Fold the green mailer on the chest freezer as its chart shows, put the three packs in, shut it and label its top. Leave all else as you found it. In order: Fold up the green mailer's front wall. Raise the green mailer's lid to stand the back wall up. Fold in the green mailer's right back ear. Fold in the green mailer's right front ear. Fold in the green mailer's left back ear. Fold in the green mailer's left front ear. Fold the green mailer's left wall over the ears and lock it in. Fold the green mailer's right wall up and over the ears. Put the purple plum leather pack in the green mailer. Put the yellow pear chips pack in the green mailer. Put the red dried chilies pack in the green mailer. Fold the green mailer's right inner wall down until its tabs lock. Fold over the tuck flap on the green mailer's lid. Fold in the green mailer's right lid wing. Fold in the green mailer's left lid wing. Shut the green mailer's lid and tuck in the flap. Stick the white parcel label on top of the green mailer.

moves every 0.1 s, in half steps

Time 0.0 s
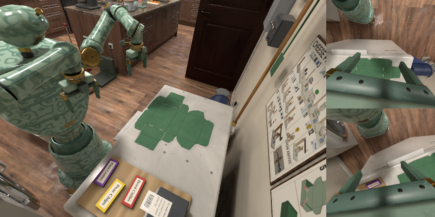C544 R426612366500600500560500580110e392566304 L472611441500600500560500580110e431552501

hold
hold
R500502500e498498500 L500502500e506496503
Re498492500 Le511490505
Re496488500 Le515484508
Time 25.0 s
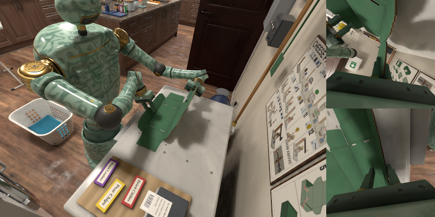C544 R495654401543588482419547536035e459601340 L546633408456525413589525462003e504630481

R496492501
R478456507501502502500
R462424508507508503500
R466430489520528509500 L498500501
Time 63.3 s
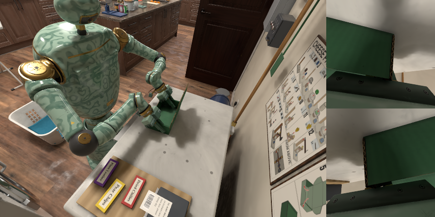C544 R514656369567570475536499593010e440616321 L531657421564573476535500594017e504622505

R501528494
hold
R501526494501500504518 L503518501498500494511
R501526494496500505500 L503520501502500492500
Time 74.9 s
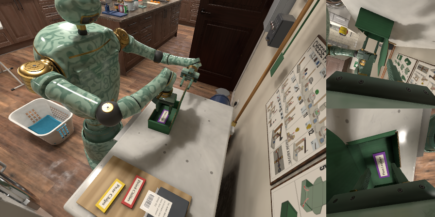C544 R511643389501600500406501534058e459597339 L543626432464524410593512466037e499622515

R459488390
R452498383499502503500
R450500382
R446502385498504501500e423510419
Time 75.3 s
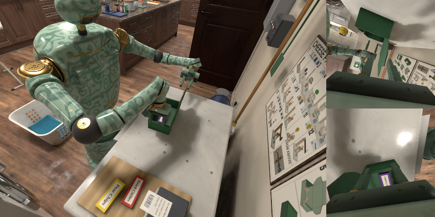C544 R502641365500600500406500535058e447596320 L543626432464524410593512466037e499622515

R443504384500506500500
R442506385500508500500
R440508389499508503500
R440508389499506503500
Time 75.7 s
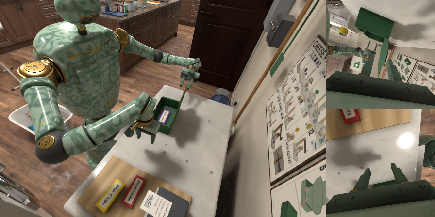C544 R490642341501600500408500540058e428598305 L543626432464524410593512466037e499622515

R440506389498506501500
R440506389498508501500
R439506392498508501500e412504471
R439506392500508500500
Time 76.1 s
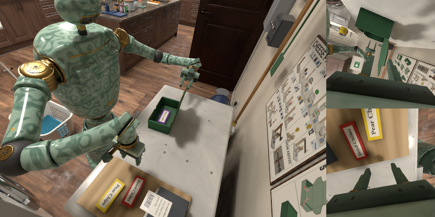C544 R477644318500600500411500545058e408598297 L543626432464524410593512466037e499622515

R441506391500508500500
R442506392498508501500
R444506400498508501500
R466502436
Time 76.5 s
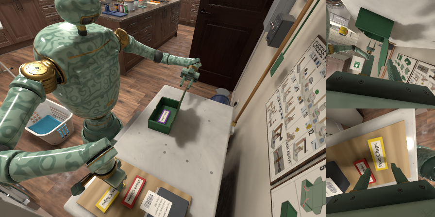C544 R464645295500600500413500550058e392597294 L543626432464524410593512466037e499622515

R487500477
hold
hold
hold
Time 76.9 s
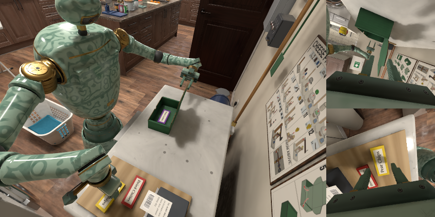C544 R463645292500600500414500550058e391597294 L543626432464524410593512466037e499622515

hold
R500530500
R500560500
R499562498
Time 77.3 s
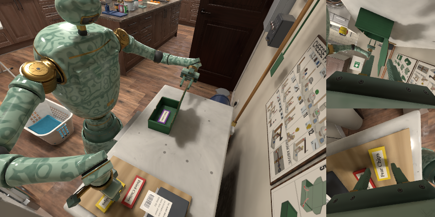C544 R463652292500600500414500550058e391599294 L543626432464524410593512466037e499622515

R499544498
R498522501
hold
hold
hold
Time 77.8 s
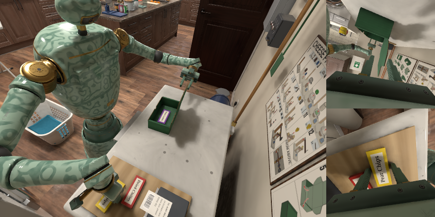C544 R463658292500600500414500550058e391601295 L543626432464524410593512466037e499622515

R500498500500500500484
hold
hold
hold
R497492499
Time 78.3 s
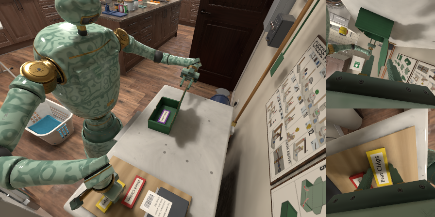C544 R463658292500600500414500550044e391601295 L543626432464524410593512466037e499622515

R498478501
R500464500
R500456500
R498464501
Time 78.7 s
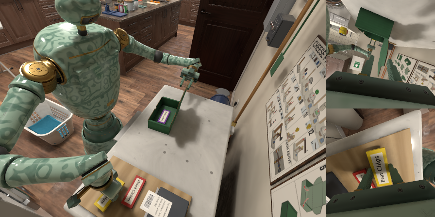C544 R463651292500600500414500550044e391599294 L543626432464524410593512466037e499622515

R498482501
hold
hold
hold
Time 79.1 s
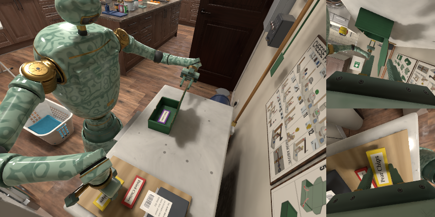C544 R463649292500600500414500550044e391598294 L543626432464524410593512466037e499622515

R525492546500496500500
R550486591500494500500
R562484610500492500500
R562484610500492500500
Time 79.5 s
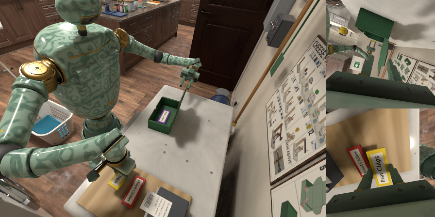C544 R472647307500600500412500547044e401599295 L543626432464524410593512466037e499622515

R559484609500490500500
R559482609500490500500
R560482611502492499500
R559484609502492499500
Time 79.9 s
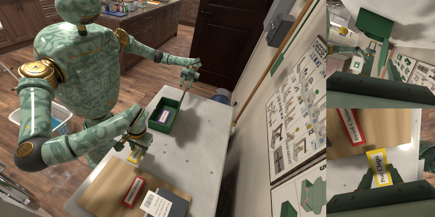C544 R486643333500600500409500540044e420599301 L543626432464524410593512466037e499622515

R558486610502492499500
R557486609500492500500
R553488611500494500500e586496566
R550490613502496499500
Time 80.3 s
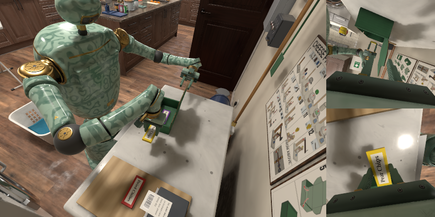C544 R497641354499600499407500536044e439597313 L543626432464524410593512466037e499622515

R547494615
R545496616502498499500
R543498617
R540502612e556502593
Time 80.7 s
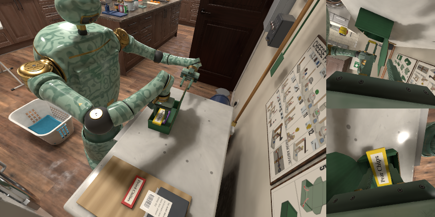C544 R509641382499600500406500535044e455595331 L543626432464524410593512466037e499622515

R533516595e541516585
R525534575
R515554545
R508566523
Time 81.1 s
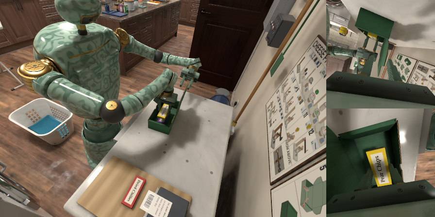C544 R513649396500600500406500535044e461600346 L543626432464524410593512466037e499622515

R504560509
R501544502500500500514
R500524500
hold
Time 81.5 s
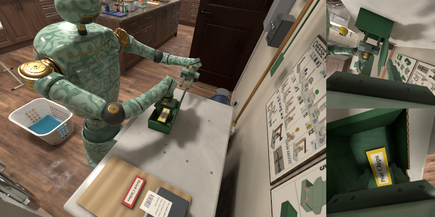C544 R514657397499600500406499534058e461606349 L543626432464524410593512466037e499622515

hold
R498490497
R496450491
R492412481
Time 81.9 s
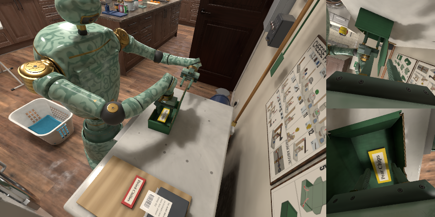C544 R514650395500600500406500534058e461603347 L543626432464524410593512466037e499622515

R481422453
R469454420500500500500
R463480395
R460492383e443506406
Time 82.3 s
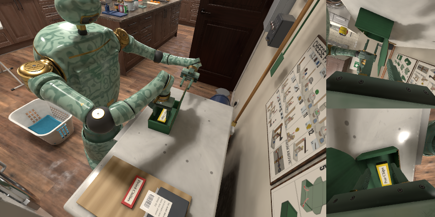C544 R507642378500600500406500534058e456596332 L543626432464524410593512466037e499622515

R458498381
R459502379500502500500
R463504378
R466506379498502501500
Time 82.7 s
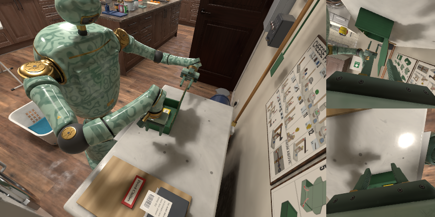C544 R499642352501600500406501535058e441598314 L543626432464524410593512466037e499622515

R468506382498502501500
R468508382498504501500e434512457
R469506379e435512463
R469508379500502500500e440508467
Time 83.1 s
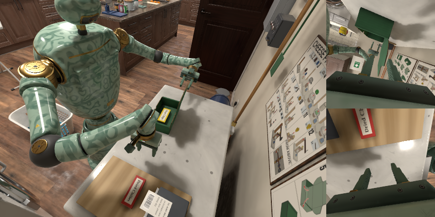C544 R492643327500600500407500537058e427600305 L543626432464524410593512466037e499622515

R472508380500504500500e445506474
R472506380
R468506382498502501500
R471506390498502501500
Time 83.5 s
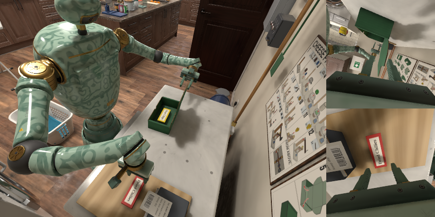C544 R487645304500600501408500539058e416601300 L543626432464524410593512466037e499622515

R484504432
R495500477
hold
hold
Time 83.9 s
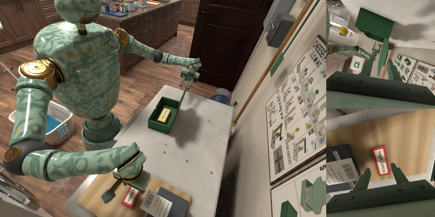C544 R485645295500600500408500539058e413601299 L543626432464524410593512466037e499622515

R497530502499502498500
R495560503
R495562503
R497544502
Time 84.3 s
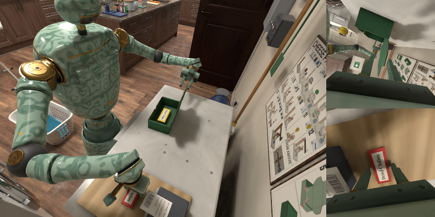C544 R484655295500600500408500540058e412605300 L543626432464524410593512466037e499622515

R498522501
hold
hold
R498500501500500500484
hold
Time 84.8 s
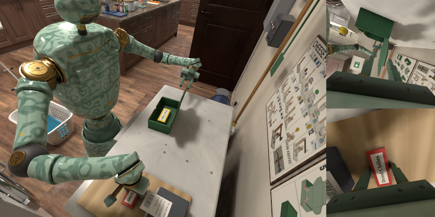C544 R484658296500600500408500540053e412607300 L543626432464524410593512466037e499622515

hold
R500498500
R500496500
R500484500
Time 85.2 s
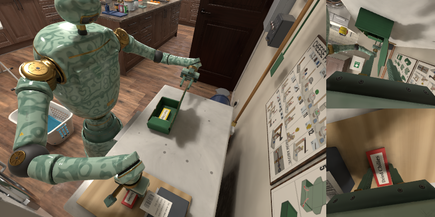C544 R484658296500600500408500540044e412607300 L543626432464524410593512466037e499622515

R498470501
R498460501
R498458501
R500470500
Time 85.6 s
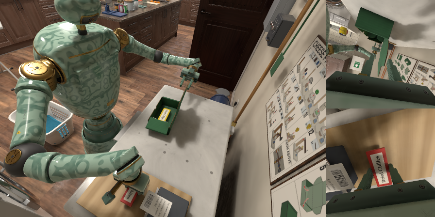C544 R484651296500600500408500540044e412603299 L543626432464524410593512466037e499622515

hold
hold
hold
R512492552500498500500
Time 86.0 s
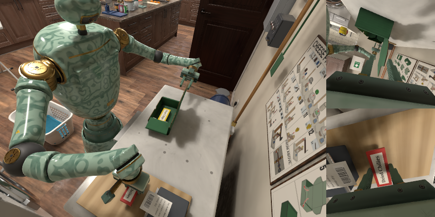C544 R484649296500600500408500540044e412603299 L543626432464524410593512466037e499622515

R523484602
R528480623500496500500
R529480625501496502500
R529480622501496502500
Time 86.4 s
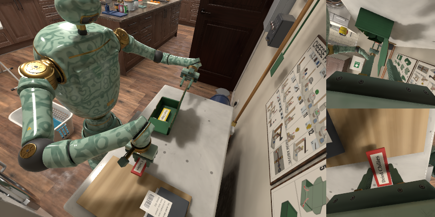C544 R491645322500600500407500538044e420601302 L543626432464524410593512466037e499622515

R529480622500496500500
R529480622500496500500
R529482622e570492545
R531486621502498499500e570496552
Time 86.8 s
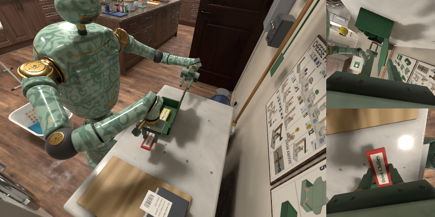C544 R496642345500600499407500536044e435598310 L543626432464524410593512466037e499622515

R533488620502498499500e574492562
R537492619
R539496618
R540498620502498499500
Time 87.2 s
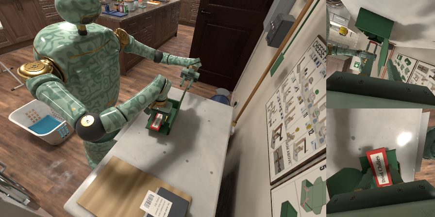C544 R506641374500600499406500535044e450596325 L543626432464524410593512466037e499622515

R539500615
R535510601
R529524584e533520579
R519546555
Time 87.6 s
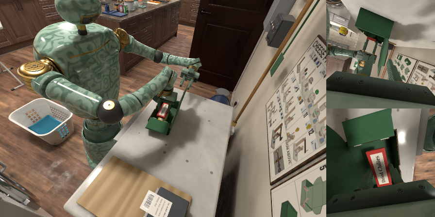C544 R513644394500600499406500534044e461597343 L543626432464524410593512466037e499622515

R511558528502500499500
R504552509
R501536502500500500514 L498500494
R500518500 L491502472496498501500
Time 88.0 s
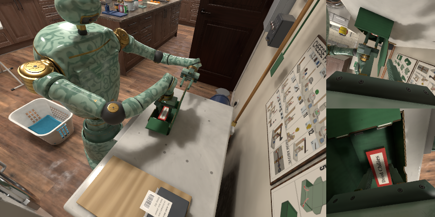C544 R514654397499600500406500534057e461604348 L543626431464524410593511466037e499622514

R499496498502500499500 L488506448491498501500
R495450489505500497500 L485506436488498500500
R493408478512500497491 L485506433489496502500
R491398461531502492500 L483506434489496502500
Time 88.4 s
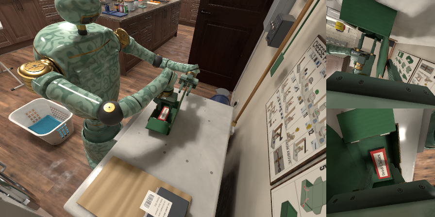C544 R513642394502600507406500534049e460599343 L540628417465516408594510467037e499628508

R490406444549504487493 L484508439489498502463
R488412431560504485500e432532399 L490504459
R488414427566502483492
R487414429566502483500 L498498501499498498500
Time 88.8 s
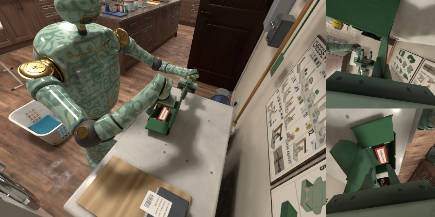C544 R511623380514586548407495535034e447603323 L538629410466512407594510467003e498631502

R490416430564504485485
R497428437560504485500 L498498501500500500500
R507442445552502485481
R519460459543502486500
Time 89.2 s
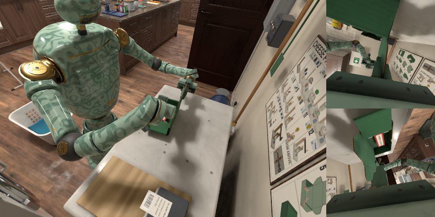C544 R511609367523558578406491534000e436610315 L538629410466512407594509467002e498632502

R524476470536504489500
R517488482522502493500
hold
hold
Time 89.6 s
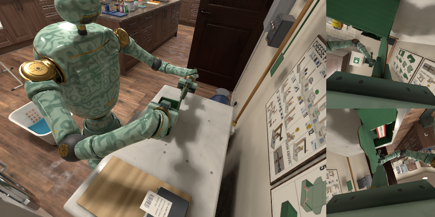C544 R514607364526547585406491534000e435613316 L538629410466512407594509467002e498632502

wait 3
L498498501
hold
hold
R490526518474500508500 L498498501
R481554536445498514500
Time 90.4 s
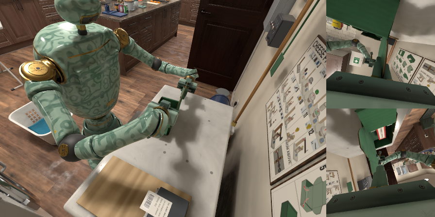C544 R513609366525553581407491534000e435612315 L538629410466512407594509467002e498632503

R475562542434496517500
R473562539434496517500
R474560536435496518500e543456522
R475558535435496518500e551454534
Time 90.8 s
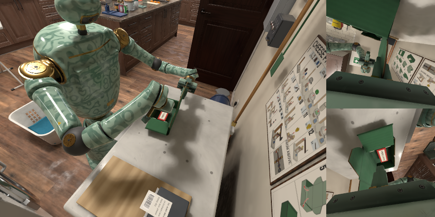C544 R508623374514587547406496535000e442604317 L538629411466512407594509467002e498632503

R477556534435496518500e554450543
R478556531442496517500
R484560523456496512500 L498498501
R492566513469498508500
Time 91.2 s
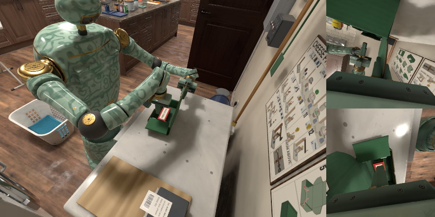C544 R504634380503599510406499534000e452596327 L538629411466512407594509467002e498632503

R499574506483498504500
R504580502
R506584498
R506578498e488562515
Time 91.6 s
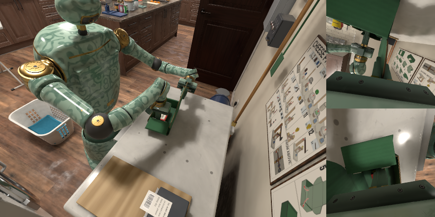C544 R505653381500600500405500533000e453605331 L538629411466512407594509467002e498632503

R506546506
R507514514
R505500518
R504498517
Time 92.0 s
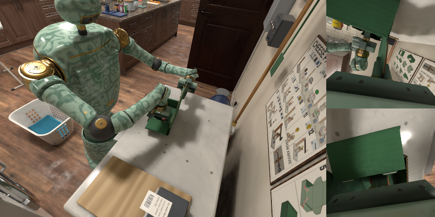C544 R506659383500600500405500533000e453610335 L538629411466512407594509467002e498632503

R504498517
R504496517
R498488504
R493474490
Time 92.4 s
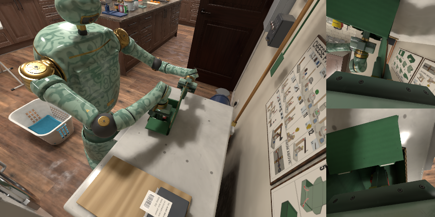C544 R507658386500600500405500533000e454609337 L538629411466512407594509467002e498632503

R488438486
R486406490503504501510
R483404489508514505507
R483424485513528508512
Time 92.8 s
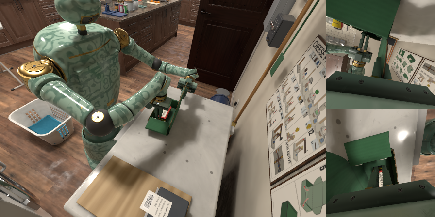C544 R504642383500600502407499537005e454597331 L538629411466512407594509467002e498632503

R485454477520546513500
R488478470529560515513e468500454
R490488466531568515500e458516451
R490492466533570517511
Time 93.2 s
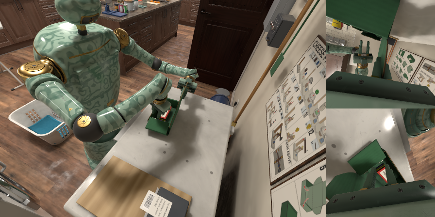C544 R502636377495597522430481569026e448595322 L538629411466512407594509467002e498632503

R491492468533570517500
R493492467533570517511
R494490466534570516500
R494492466533570514511
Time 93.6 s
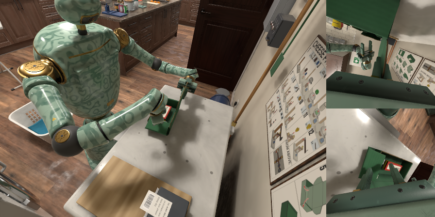C544 R500634370502588547477455586048e436599311 L538629411466512407594509467002e498632503

R496494464532568513500
R499500465532562513500
R500514467536546508500
R502528470539528501500
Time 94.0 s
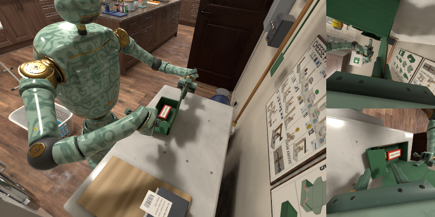C544 R500635362520575562518434573059e422604303 L538629411466512407594509467002e498632503

R503542472542514494500
R504548476538504489503
R503534486523502492500
hold
